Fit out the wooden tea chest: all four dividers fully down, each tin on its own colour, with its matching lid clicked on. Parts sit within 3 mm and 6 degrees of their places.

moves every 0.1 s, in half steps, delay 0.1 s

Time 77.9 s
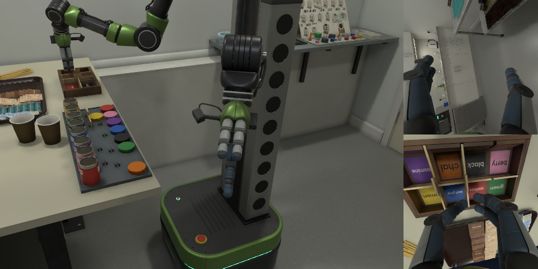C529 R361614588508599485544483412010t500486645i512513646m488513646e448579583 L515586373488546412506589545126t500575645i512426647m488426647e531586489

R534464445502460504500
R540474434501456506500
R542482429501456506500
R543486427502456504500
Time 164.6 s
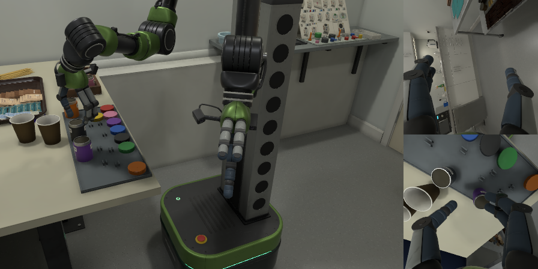C529 R417606460500600501589500454050t500466646i512533646m488533646e463568532 L516587372488546412506589545126t500575645i512426647m488426647e531586489

R512532463
R505526484
R503516497
R500506503
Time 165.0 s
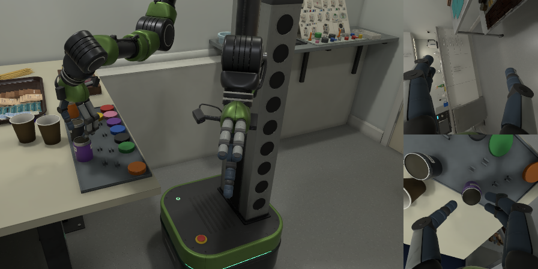C529 R419612453500600500588500453050t500466646i512533646m488533646e463563526 L516587372488546412506589545126t500575645i512426647m488426647e531586489

hold
hold
R500502503
R502508501
R502518501
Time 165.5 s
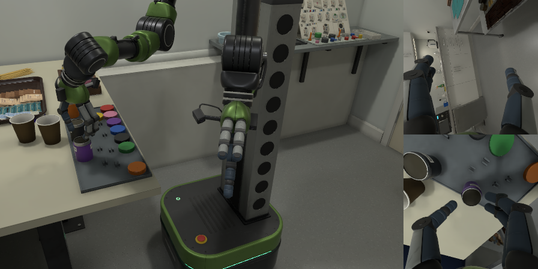C529 R418612453500600500588500453050t500466646i512533646m488533646e463563526 L516587372488546412506589545126t500575645i512426647m488426647e531586489

R502526501
R502528501
R502526504
R500518503
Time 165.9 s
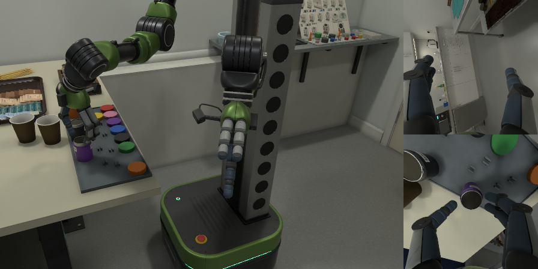C529 R419616452500600500588500453050t500466646i512533646m488533646e463563526 L516587372488546412506589545126t500575645i512426647m488426647e531586489

R500512503
hold
hold
hold
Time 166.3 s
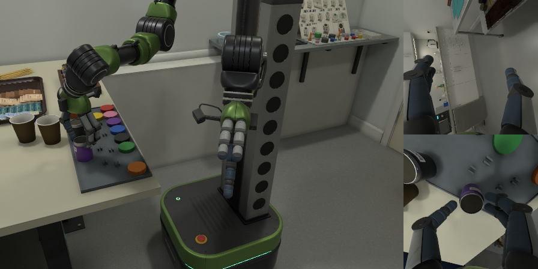C529 R419619452500600500588500453050t500466646i512533646m488533646e463563526 L516587372488546412506589545126t500575645i512426647m488426647e531586489

Rt500504500i500496500m500496500
Rt500511500i500489500m500489500
Rt500504499i500497500m500497500
Rt500502500i500498500m500499500
Rt500505499i500497500m500497500
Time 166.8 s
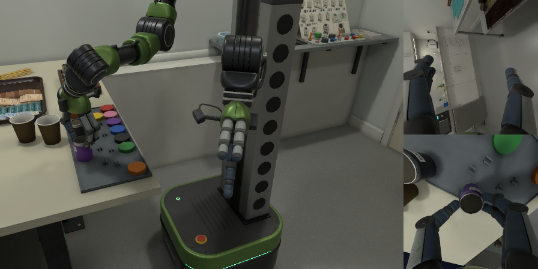C529 R419619452500600500588500453039t500472646i512528647m488528647e463563526 L516587372488546412506589545126t500575645i512426647m488426647e531586489

Rt500511497i500492498m500492498
Rt500517495i500487497m500487497
Rm500487496
Ri500487497m500487497
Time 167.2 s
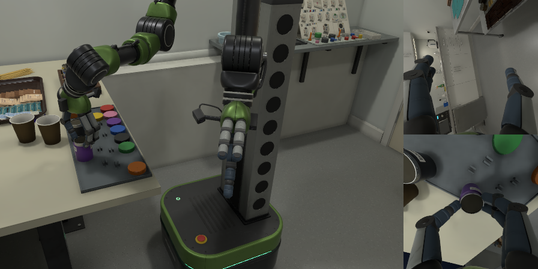C529 R419619452500600500588500453035t500474645i512527646m488527646e463563526 L516587372488546412506589545126t500575645i512426647m488426647e531586489

R500490503
R500480503
R500460503
R502440501
R502416501
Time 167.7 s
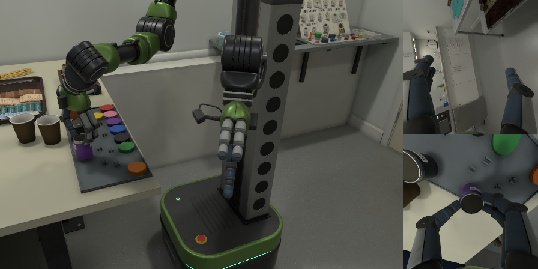C529 R419617453500600500588500453035t500474645i512527646m488527646e463563526 L516587372488546412506589545126t500575645i512426647m488426647e531586489

R500404503
R497408513
R493424528
R483446556
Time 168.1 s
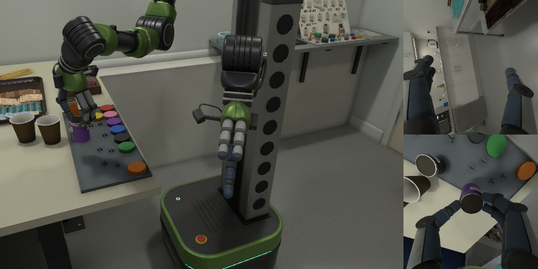C529 R418602453500600499588500453035t500474645i512527646m488527646e463562525 L516587372488546412506589545126t500575645i512426647m488426647e531586489

R474462584
R466474609
R461480622
R457486630
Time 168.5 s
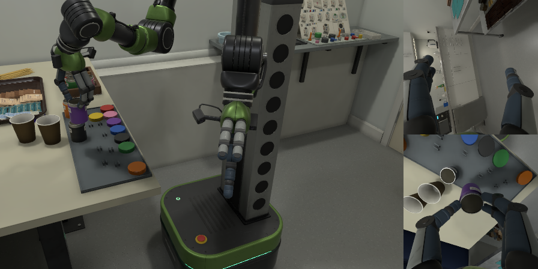C529 R415594465500600499588500453035t500474645i512527646m488527646e462567532 L516587372488546412506589545126t500575645i512426647m488426647e531586489

R456488631
R458490633
R459490631
R459492631
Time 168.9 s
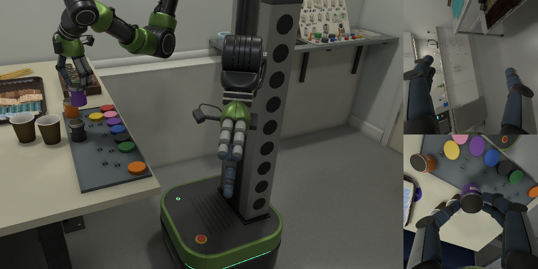C529 R407592487500600499588499453035t500474645i512527646m488527646e461575546 L516587372488546412506589545126t500575645i512426647m488426647e531586489

R459494631
R458496633
R458496633
R456496631
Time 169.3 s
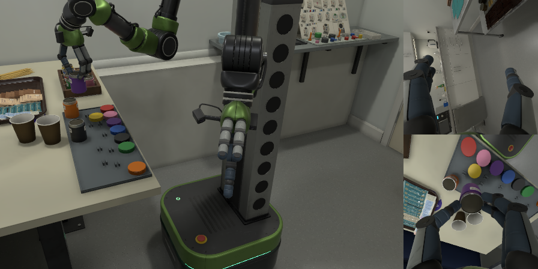C529 R400591510500600499588499453035t500474645i512527646m488527646e462580558 L516587372488546412506589545126t500575645i512426647m488426647e531586489

R459498631
R459498631
R459498631
R457500630
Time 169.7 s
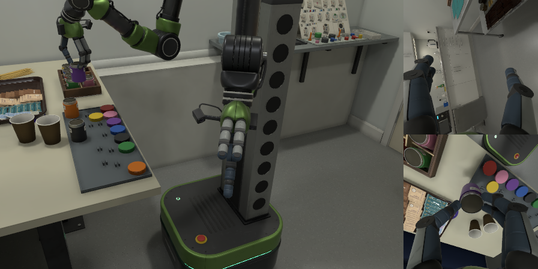C529 R392590533500600499588499453035t500474645i512527646m488527646e464583569 L515587373488546412506589545126t500575645i512426647m488426647e531586489

R457502630
R459502631
R459502631
R459502631
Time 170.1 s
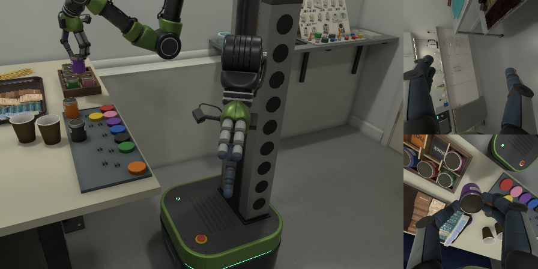C529 R385591555500600499588499453035t500474645i512527646m488527646e465584576 L515587373488546412506589545126t500575645i512426647m488426647e531586489

R457504630
R457506630
R459506631
R459508631
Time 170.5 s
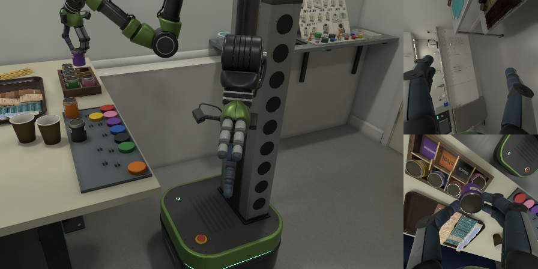C529 R377591578500600499588499453035t500474645i512527646m488527646e463584581 L515587373488546412506589545126t500575645i512426647m488426647e531586489

R460510630t500514496i500487496m500486496
R460514624
R464518615
R469524596
